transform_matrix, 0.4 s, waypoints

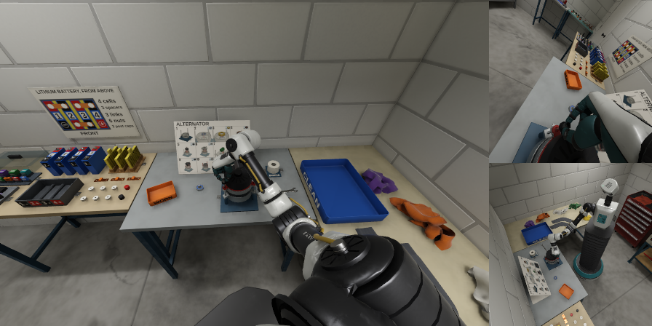R 527 -295 183, 0 -1 -100, 70 71 -1, 1, tips 15 35 124, 16 58 125, 6 44 65, -10 41 58, -21 41 52. Base. Head -37 41. Camera 59 -56 733, 60 -45 -66, -60 -80 0
matrix: -0.712 0.702 0.000 0.527 0.702 0.712 -0.010 -0.295 -0.007 -0.007 -1.000 0.183; gripper: 0.001; thumb: 0.015 0.035 0.124; index: 0.016 0.058 0.125; middle: 0.006 0.044 0.065; ring: -0.010 0.041 0.058; little: -0.021 0.041 0.052
base: 0.000 0.000 0.000
head: -0.647 0.722

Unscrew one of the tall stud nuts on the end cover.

matrix: -0.404 0.915 -0.001 0.527 0.915 0.404 -0.005 -0.295 -0.004 -0.003 -1.000 0.184; gripper: 0.006; thumb: 0.015 0.031 0.124; index: 0.015 0.061 0.125; middle: 0.006 0.044 0.066; little: -0.021 0.040 0.053
